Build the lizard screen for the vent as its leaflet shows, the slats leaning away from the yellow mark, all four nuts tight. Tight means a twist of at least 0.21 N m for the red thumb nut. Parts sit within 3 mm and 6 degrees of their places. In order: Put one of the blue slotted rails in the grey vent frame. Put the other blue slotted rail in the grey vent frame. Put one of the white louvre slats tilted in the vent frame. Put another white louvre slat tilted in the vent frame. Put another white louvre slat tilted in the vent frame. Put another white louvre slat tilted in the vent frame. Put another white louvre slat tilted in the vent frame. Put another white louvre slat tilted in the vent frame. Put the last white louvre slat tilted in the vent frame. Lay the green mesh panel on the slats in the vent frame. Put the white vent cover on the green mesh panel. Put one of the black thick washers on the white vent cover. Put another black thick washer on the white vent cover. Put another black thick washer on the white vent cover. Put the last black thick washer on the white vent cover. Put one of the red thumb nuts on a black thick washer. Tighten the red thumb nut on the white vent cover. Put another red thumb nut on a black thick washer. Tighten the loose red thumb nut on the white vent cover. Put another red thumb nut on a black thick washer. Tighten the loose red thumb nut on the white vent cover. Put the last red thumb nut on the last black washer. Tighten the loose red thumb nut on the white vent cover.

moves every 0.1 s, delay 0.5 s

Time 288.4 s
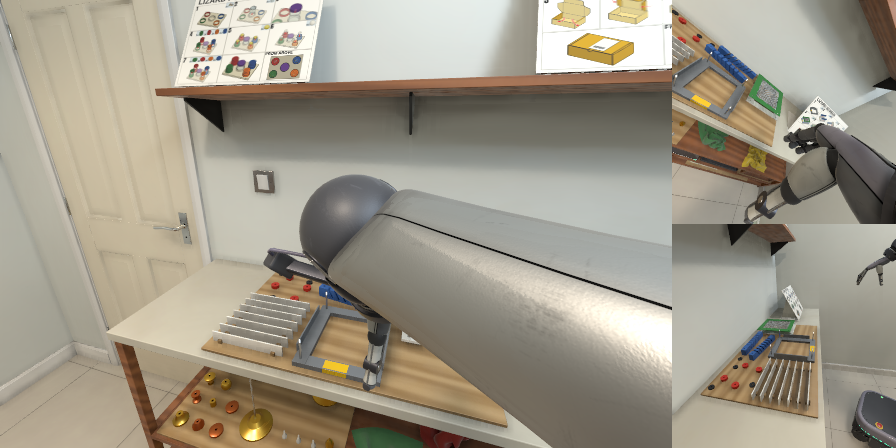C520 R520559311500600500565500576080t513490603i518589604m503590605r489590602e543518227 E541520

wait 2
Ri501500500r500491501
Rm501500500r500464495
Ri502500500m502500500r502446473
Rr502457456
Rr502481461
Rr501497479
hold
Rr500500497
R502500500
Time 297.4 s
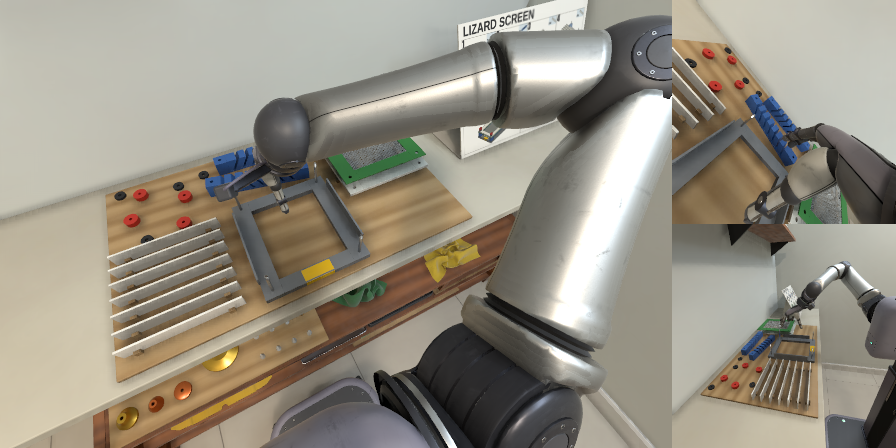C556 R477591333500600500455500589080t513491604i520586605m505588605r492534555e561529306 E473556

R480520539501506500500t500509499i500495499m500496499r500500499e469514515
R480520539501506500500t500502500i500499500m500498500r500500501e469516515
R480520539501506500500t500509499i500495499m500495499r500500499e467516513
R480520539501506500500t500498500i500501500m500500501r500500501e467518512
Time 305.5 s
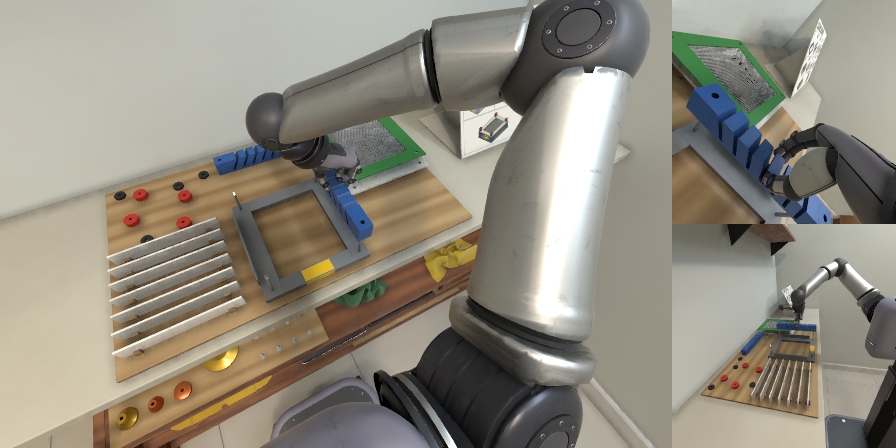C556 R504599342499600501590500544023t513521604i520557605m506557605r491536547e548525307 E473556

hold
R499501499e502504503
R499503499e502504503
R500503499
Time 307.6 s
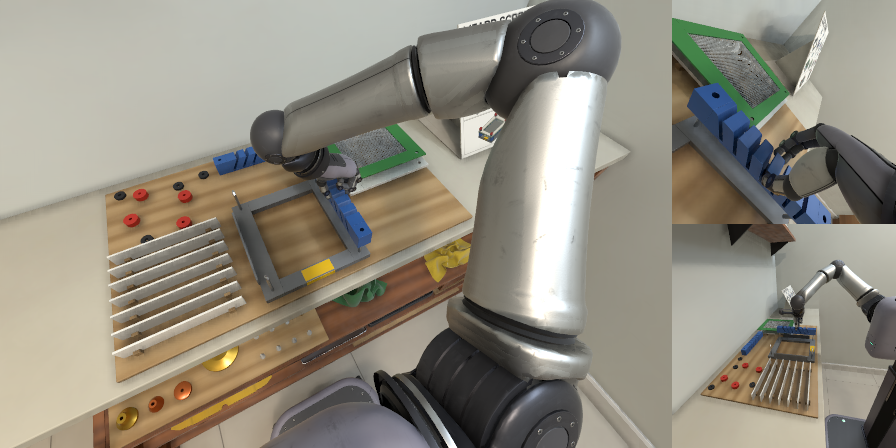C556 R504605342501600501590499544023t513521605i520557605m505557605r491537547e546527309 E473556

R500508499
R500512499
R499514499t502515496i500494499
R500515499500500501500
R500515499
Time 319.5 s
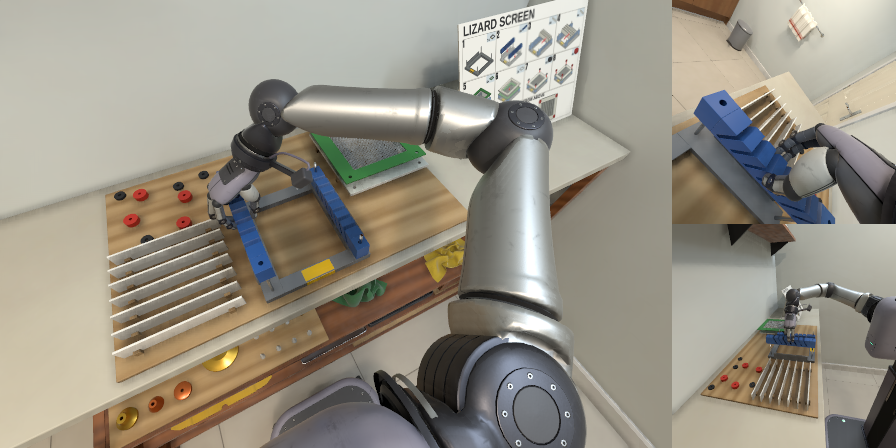C556 R463598322499600502411500455023t513521605i520557606m505557605r492536547e556555319 E473556

hold
hold
hold
R499501499501499500500
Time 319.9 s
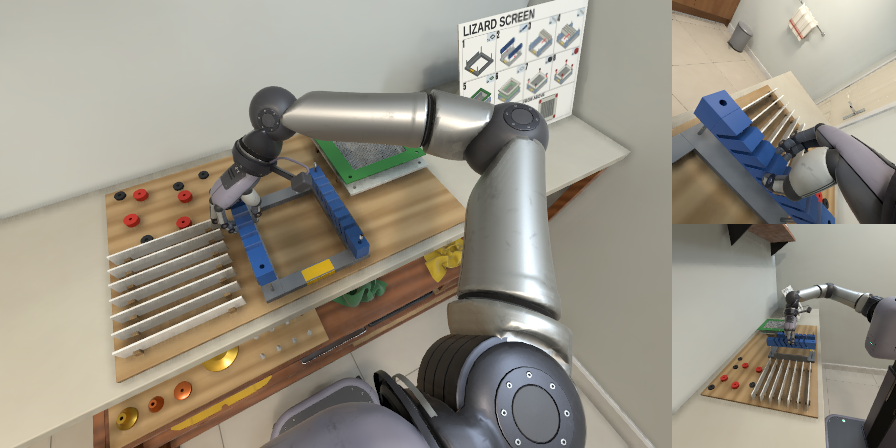C556 R463601321500600500411500455023t513521605i520557606m505557605r492536547e555556320 E473556

R499502500
R500503500
R501502500501500500500
R500501500
R499500499
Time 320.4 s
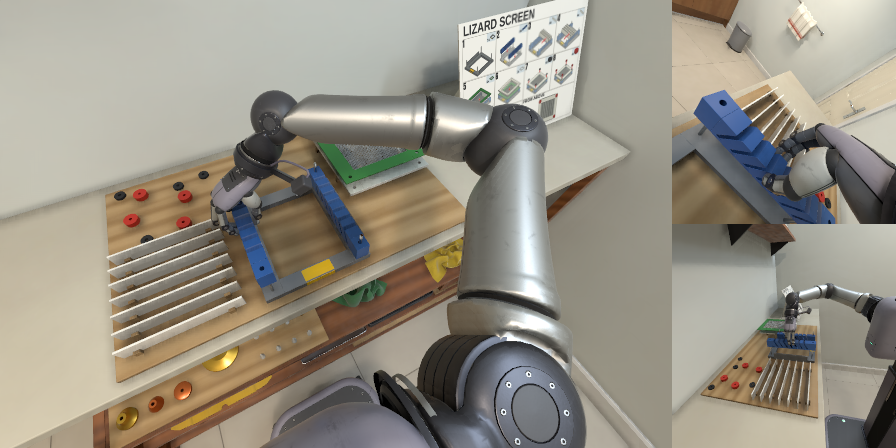C556 R463602321500600499410500456023t513521605i520557606m505557605r492536547e555556320 E473556

R498500498
R498500497
R499500497
R500500497
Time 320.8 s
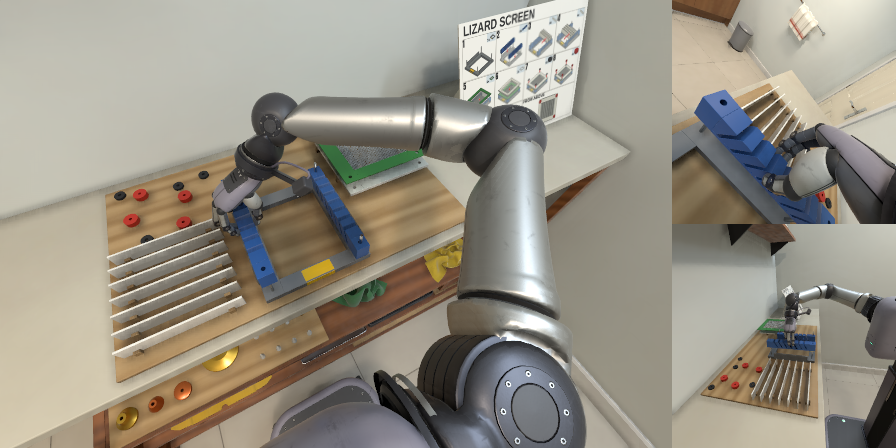C556 R463603322500600500411500455023t513521605i520557606m505557605r492536547e555557320 E473556

R500500499
R500500500
R499502500
R499504499
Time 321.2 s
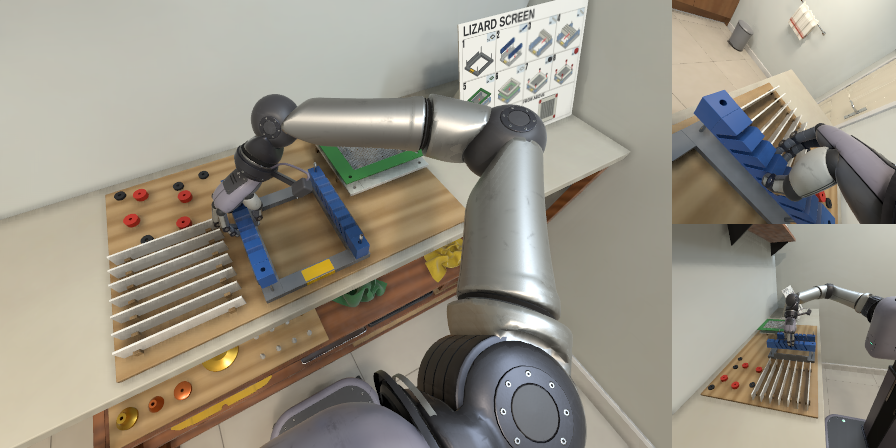C556 R463604321500600500410500455023t513521605i520557606m505557605r492536547e555557320 E473556

hold
hold
hold
hold
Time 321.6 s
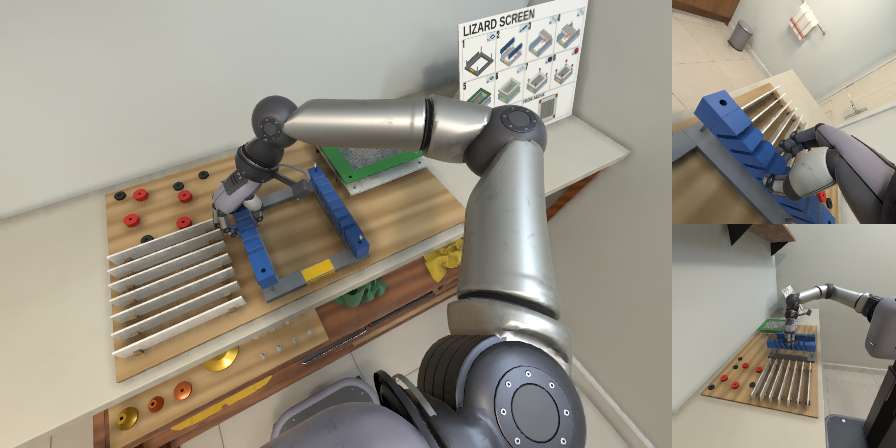C556 R463604322500600500410500455023t513521605i520557606m505557605r492536547e555557320 E473556

R500501499
R500504499
R500508499
R499512499
R499514499
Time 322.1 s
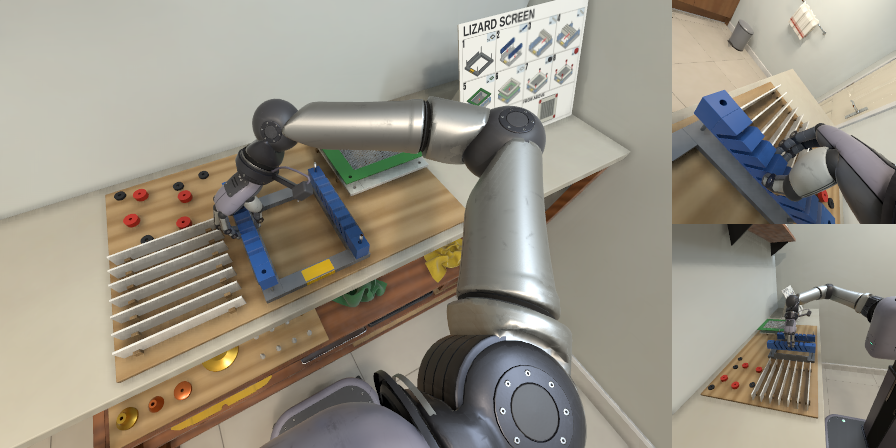C556 R463605321500600500411500455023t513521605i520557606m505557605r492536547e555557320 E473556

R499516499
R499515499
R499515498
R500513498
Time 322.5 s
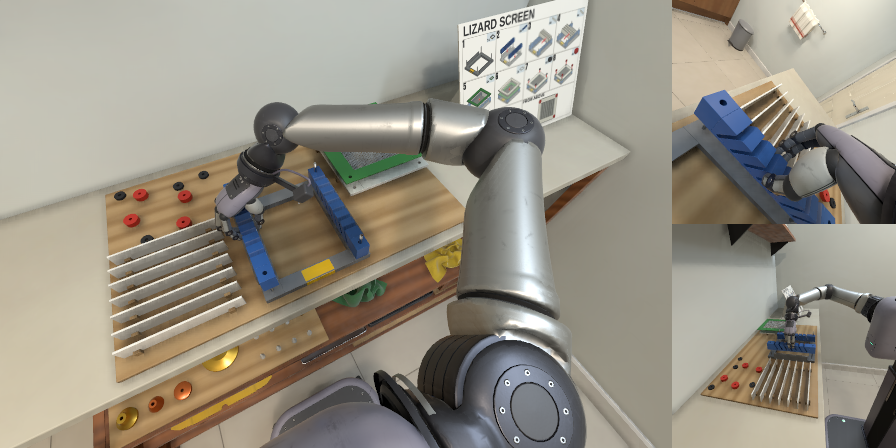C556 R463607321500600500410500455023t513521605i520557606m505557605r492536547e555558320 E473556

R500510499
R500507499
R499504499
R499502499
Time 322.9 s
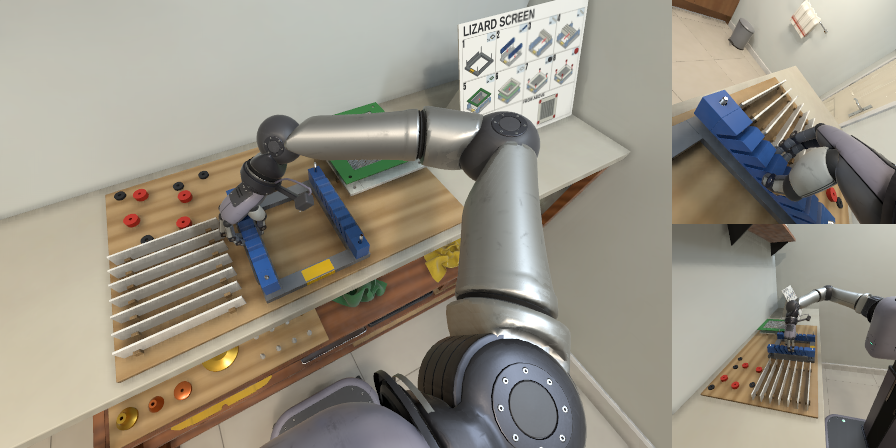C556 R463612322500600500410500455023t513521605i520557606m505557605r492536547e555559320 E473556

hold
hold
R499501499t500507499i499496499m500497499
Rt500501500i500500501m500500501
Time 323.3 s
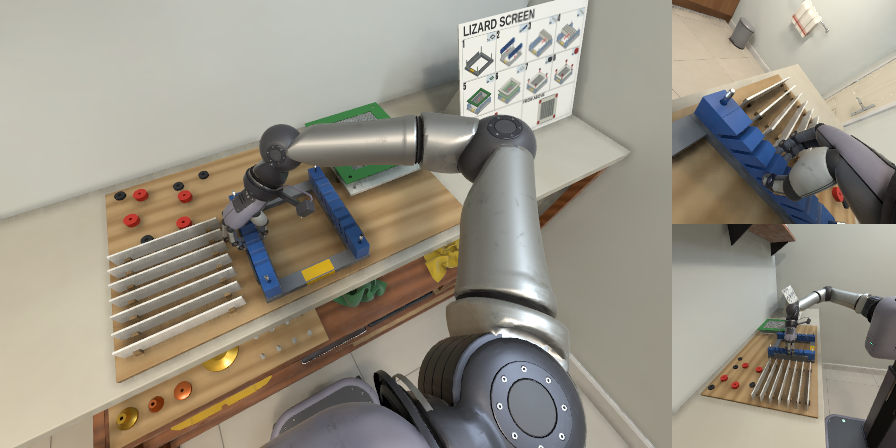C556 R463616322500600500410500455023t513521605i520557606m505557605r492536547e555561321 E473556

Rt500499500i500502500m500502500
Rt500498500i500503500m500503500
Rt500497500i500505500m500504500
Rt500494500i500509500m500506500r500499502
Rt500495500i500509500m500506500r500499504
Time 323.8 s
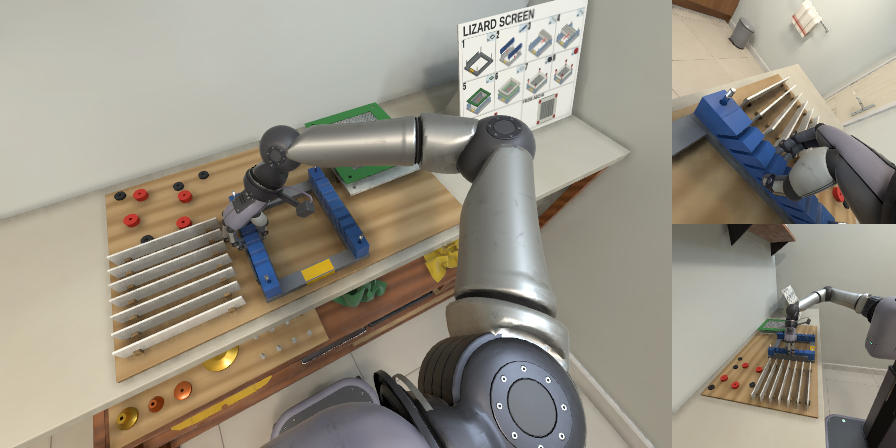C556 R463616322500600500410500455024t513520605i520556606m505557605r492536547e554561321 E473556

Rt500497500m500505500r500499504
Ri500501500m500501500r500499505
Ri500499500r500499504
Rt500501500r500499504
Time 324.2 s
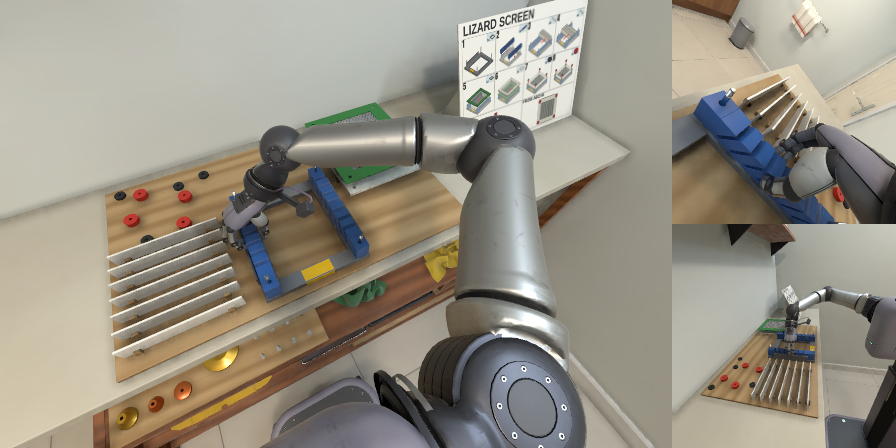C556 R463616322500600500410500455032t513516605i520561606m505561605r492536547e554561321 E473556

Ri500499500
hold
hold
R500488499
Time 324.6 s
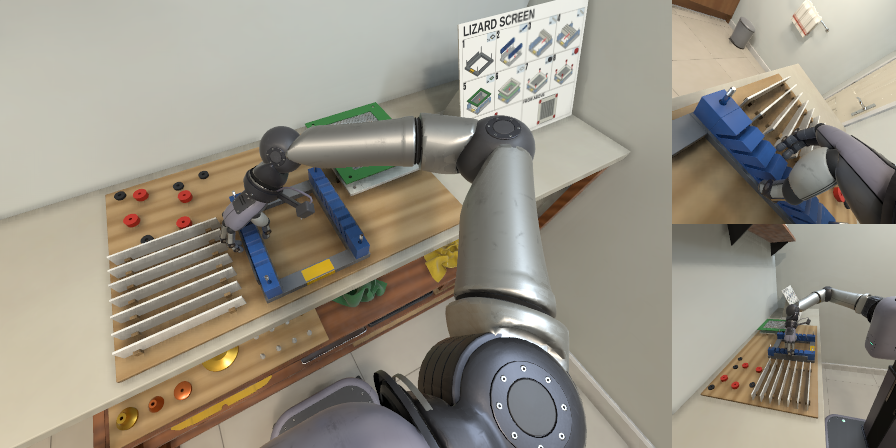C556 R463616322500600500411500455040t513513605i520566605m505565605r492534552e554561321 E473556

R500476499e501495499
R499462499
R499456498
R499464498
R499478498
hold
